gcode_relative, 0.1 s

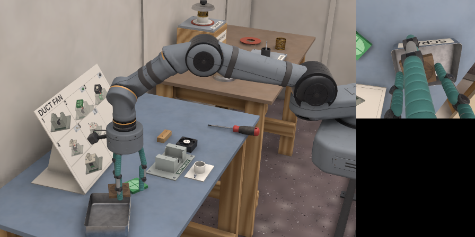R 643 263 915, 0 0 -100, -90 45 0, 70. Base. Camera 2 1384 1792, 35 -82 -45, -91 -40 2

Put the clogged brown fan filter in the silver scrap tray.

G91 G1 X-0.1 Y8.0 Z-6.5 A0.0 B-0.1 C-2.1 S61.1
